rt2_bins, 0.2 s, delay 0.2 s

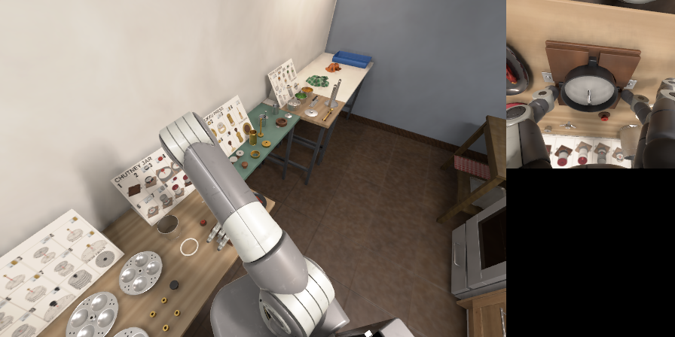R 493 17 45, 25 17 -95, -54 84 0, 107, tips 0 -67 176, 30 117 164, 0 64 178, -30 117 163. Base. Camera 11 122 975, 61 -30 -74, -44 -90 0

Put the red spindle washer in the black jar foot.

0 128 128 131 128 128 128 74 128 128 128 128 129 127 128 128 128 128 129 127 128 128 128
